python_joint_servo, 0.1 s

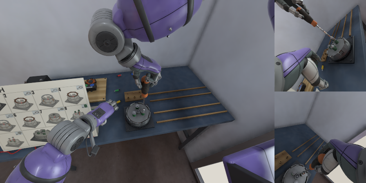R joints 144 19 -120 114 106 -100 165, 399 -122 272, 1 -1 -100, 10 -99 1, 27, tips 15 25 124, 24 66 125, 6 67 125, -10 43 56. L joints 23 31 -33 133 17 -61 -5, 408 48 95, 41 -3 -91, -59 75 -29, 70, tips 15 -4 125, 21 -89 125, 4 -89 125, -12 -90 122. Torso joints 487. Base. Camera 132 -20 538, 65 -17 -74, -25 -97 0
right.servo_j([2.516, 0.338, -2.100, 1.992, 1.854, -1.739, 2.881])
right.gripper.move(0.027)
right.move_thumb(0.015, 0.025, 0.124)
right.move_index(0.024, 0.066, 0.125)
right.move_middle(0.006, 0.067, 0.125)
right.move_ring(-0.010, 0.043, 0.056)
left.servo_j([0.404, 0.535, -0.572, 2.318, 0.300, -1.058, -0.093])
left.gripper.move(0.070)
left.move_thumb(0.015, -0.004, 0.125)
left.move_index(0.021, -0.089, 0.125)
left.move_middle(0.004, -0.089, 0.125)
left.move_ring(-0.012, -0.090, 0.122)
torso.move(0.487)
base.move(0.000, 0.000, 0.000)

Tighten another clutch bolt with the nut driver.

right.servo_j([2.524, 0.358, -2.092, 2.048, 1.789, -1.718, 2.810])
right.gripper.move(0.029)
right.move_thumb(0.015, 0.024, 0.124)
right.move_index(0.024, 0.068, 0.125)
right.move_middle(0.006, 0.069, 0.125)
right.move_ring(-0.010, 0.042, 0.056)
left.servo_j([0.404, 0.534, -0.572, 2.319, 0.299, -1.059, -0.092])
left.move_thumb(0.015, -0.005, 0.125)
left.move_index(0.021, -0.090, 0.125)
left.move_middle(0.004, -0.090, 0.125)
